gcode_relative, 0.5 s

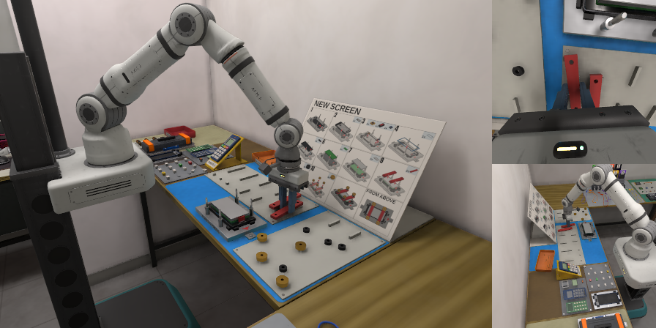R 446 -434 843, 0 0 -100, -18 98 0, 21. Base. Camera -90 -1068 1305, 49 79 -37, 84 -54 -3

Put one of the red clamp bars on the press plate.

G91 G1 X-3.2 Y2.6 Z39.1 A0.0 B0.0 C0.0 S16.6
